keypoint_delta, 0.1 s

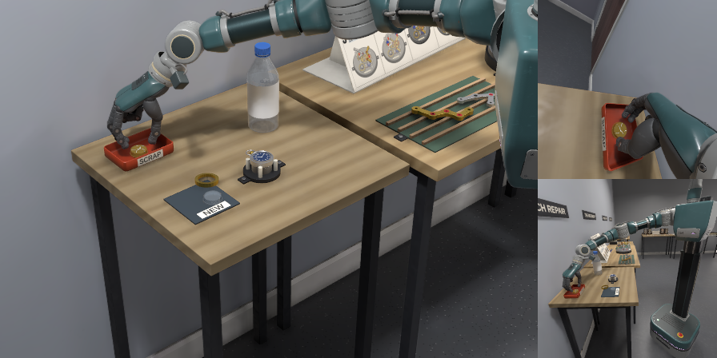R -260 908 1503, -1 100 0, -99 -1 -12, 37, tips 15 21 124, 24 73 126, 6 73 125, -10 40 66, -22 39 59. Base. Camera 946, 0 56 83, 100 1 0

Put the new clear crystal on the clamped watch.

R516471483507500500493500499t500495500i499504500m500504500r500500500l501500499 B500500500
